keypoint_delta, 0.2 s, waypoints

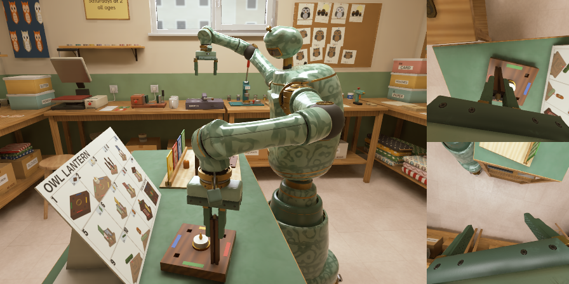R -43 85 1541, -1 100 -1, -88 -2 -48, 110. L 2 368 483, 0 100 -1, -97 0 24, 17. Base. Camera 481, 0 31 95, 100 0 0

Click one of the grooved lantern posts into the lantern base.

R500500501 L501501499516499498482499506 B500500500
